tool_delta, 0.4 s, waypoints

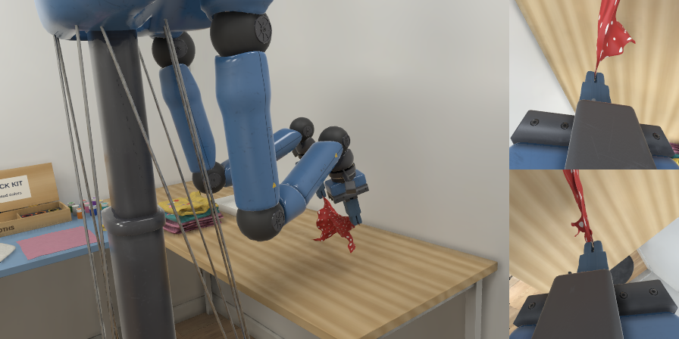R 236 396 1187, 24 96 15, 95 -26 16, 2. L 184 396 1465, 24 96 15, -95 26 -17, 2. Base. Camera 1368, -1 20 98, 100 7 0

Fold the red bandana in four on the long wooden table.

R492486496498495522499 L516463510502505522498 B500500500
